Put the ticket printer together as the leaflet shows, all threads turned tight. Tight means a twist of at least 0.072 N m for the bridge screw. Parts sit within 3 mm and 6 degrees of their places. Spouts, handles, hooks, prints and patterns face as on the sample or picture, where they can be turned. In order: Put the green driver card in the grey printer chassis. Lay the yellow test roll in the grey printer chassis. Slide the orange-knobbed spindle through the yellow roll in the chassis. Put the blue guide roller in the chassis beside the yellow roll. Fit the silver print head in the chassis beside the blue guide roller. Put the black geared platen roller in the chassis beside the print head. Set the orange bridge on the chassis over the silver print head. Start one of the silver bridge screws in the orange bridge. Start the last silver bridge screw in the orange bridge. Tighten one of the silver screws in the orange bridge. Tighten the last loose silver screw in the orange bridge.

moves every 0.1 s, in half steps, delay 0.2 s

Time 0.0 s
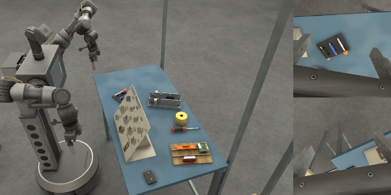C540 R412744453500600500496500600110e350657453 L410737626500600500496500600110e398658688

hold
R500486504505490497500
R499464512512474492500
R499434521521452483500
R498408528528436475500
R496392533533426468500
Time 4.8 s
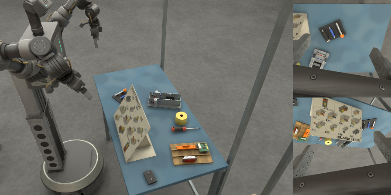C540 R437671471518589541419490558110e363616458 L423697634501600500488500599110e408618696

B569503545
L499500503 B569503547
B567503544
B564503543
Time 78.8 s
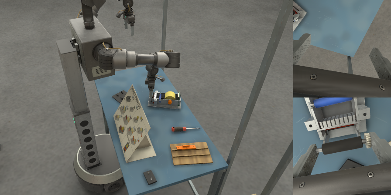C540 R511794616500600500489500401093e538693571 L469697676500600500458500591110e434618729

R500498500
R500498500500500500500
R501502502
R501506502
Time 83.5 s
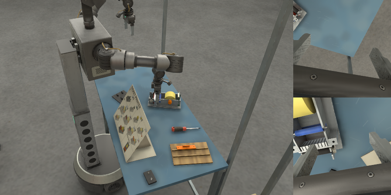C540 R524786590500600495493495400081e539683543 L469697676500600500458500591110e434618729

R564498365485490501466
R564500365486490503500
R564498363486490503500e471484420
R564500363487490500500e470492426
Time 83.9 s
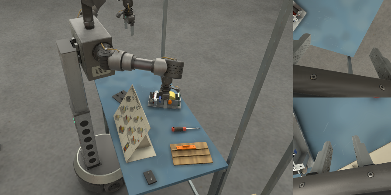C540 R536785565500599486499486401026e535681523 L469697677500600500458500591110e434618729

R564502365487490500500e469506428
R564508365487492500500
R564514368487492502500
R564522369487492502500e477524462
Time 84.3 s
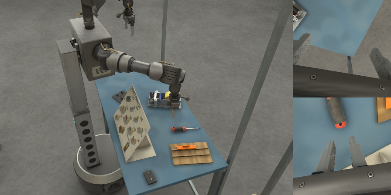C540 R548785539500597477505477403026e529681509 L469697677500600500458500591110e434618729

R562532373489492501500e480534470
R553538391491494500500e486540480
R541536417e490532489
R526528449
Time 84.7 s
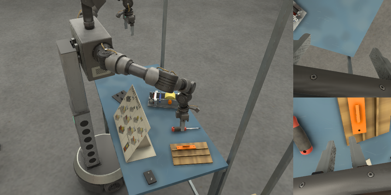C540 R559790514499596470510471405026e525686503 L469697677500600500458500591110e434618729

R513514478
R505504497
hold
hold
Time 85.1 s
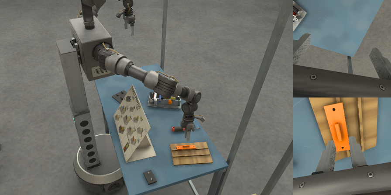C540 R564795504500595469511469405026e524689503 L469697676500600500458500591110e434618729

hold
hold
R498524496496502497500
R496546493495504494500
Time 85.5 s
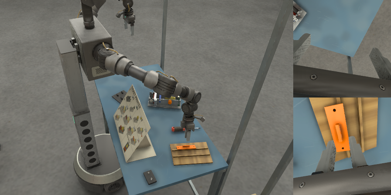C540 R564795505500595469511469406026e524689503 L469697677500600500458500591110e434618729

R497560490492504493500
R500554491495504494500
R501546493e498538510
R500538491
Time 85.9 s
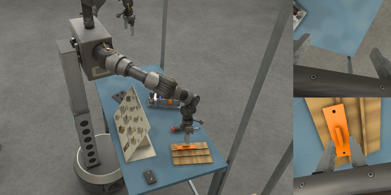C540 R564803503502594465508465407026e525695506 L469697677500600500458500591110e434618729

R500524496
hold
hold
hold
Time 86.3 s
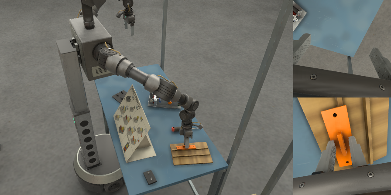C540 R564809502503594465507465407026e525700507 L469697676500600500458500591110e434618729

R499498498500500500475
hold
hold
hold
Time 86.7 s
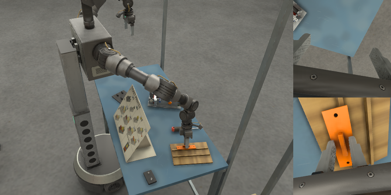C540 R564809502503594465507465407020e525699507 L469697677500600500458500591110e434618729

hold
hold
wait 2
R499476503
R497452508
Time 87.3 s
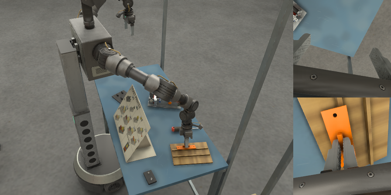C540 R564809502503594465507465407007e525699507 L469697676500600500458500591110e434618729

R488434530501494502500
R476434555502488504500
R463440588504480509500
R455448612508472512500
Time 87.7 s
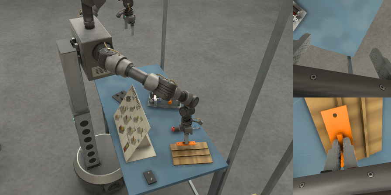C540 R562799507504594466511466407007e524693503 L469697676500600500458500591110e434618729

R450458628509462513500
R448468633510456515500e526480538
R445476637511450517500
R445480635513448518500
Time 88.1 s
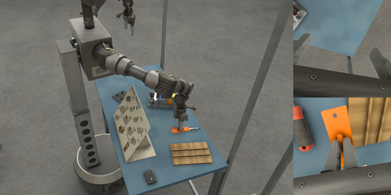C540 R553790529504596472534472410007e526689507 L469697676500600500458500591110e434618729

R445484635513444516500e534482568
R445486635514444515500e535480579
R445486637513442513500
R445488635515444513500
